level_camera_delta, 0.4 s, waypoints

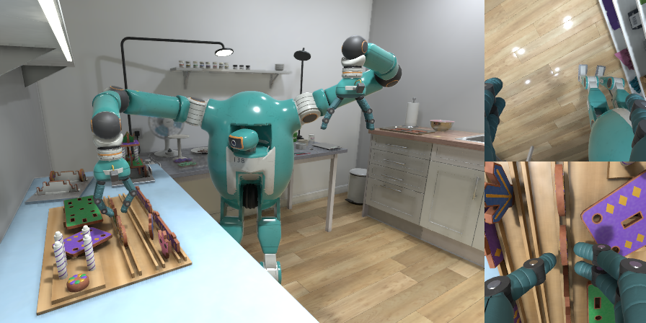R -352 327 740, 0 100 0, -86 0 -52, 18, tips 0 -18 146, 12 17 146, -12 17 147. L 341 115 924, 0 100 0, -100 0 3, 126, tips 0 75 145, 12 -74 147, -12 -74 147. Base. Camera 414, 0 25 97, 100 0 0

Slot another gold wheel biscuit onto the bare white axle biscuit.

R501521501500502500501t500500500i500501500m500501500 L499500500 B500500500
